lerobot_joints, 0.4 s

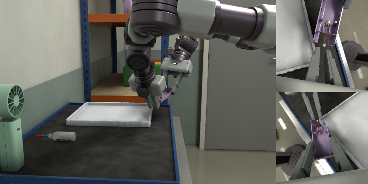R joints 88 1 -78 62 -67 21 -135, 538 183 101, -17 65 -74, 94 33 7, 40. L joints 115 66 -123 110 -45 18 -114, 507 270 61, 23 -51 -83, -95 -32 -7, 12. Torso joints 764. Camera -181 924 308, 75 -63 -20, -64 -76 0
{"right_j1.pos": 88.2, "right_j2.pos": 0.8, "right_j3.pos": -77.9, "right_j4.pos": 62.5, "right_j5.pos": -67.5, "right_j6.pos": 21.0, "right_j7.pos": -134.7, "right_grip.pos": 39, "left_j1.pos": 115.3, "left_j2.pos": 65.9, "left_j3.pos": -123.3, "left_j4.pos": 110.1, "left_j5.pos": -44.6, "left_j6.pos": 17.9, "left_j7.pos": -113.8, "left_grip.pos": 12, "t1.pos": 764.2}

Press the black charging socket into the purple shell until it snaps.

{"right_j1.pos": 88.2, "right_j2.pos": 0.8, "right_j3.pos": -77.9, "right_j4.pos": 62.5, "right_j5.pos": -67.5, "right_j6.pos": 21.0, "right_j7.pos": -134.6, "right_grip.pos": 1, "left_j1.pos": 114.1, "left_j2.pos": 66.2, "left_j3.pos": -122.4, "left_j4.pos": 111.4, "left_j5.pos": -42.8, "left_j6.pos": 15.9, "left_j7.pos": -110.2, "left_grip.pos": 12, "t1.pos": 764.2}
